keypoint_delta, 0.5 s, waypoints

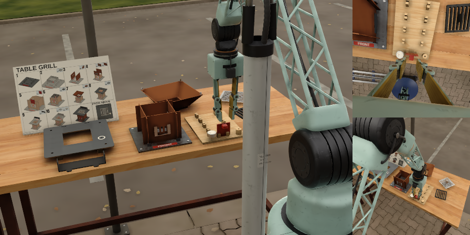R 156 741 1605, -1 100 1, 96 0 26, 38. Camera 852, -2 42 91, 100 5 0

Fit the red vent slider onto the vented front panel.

R500546500500500499500500499
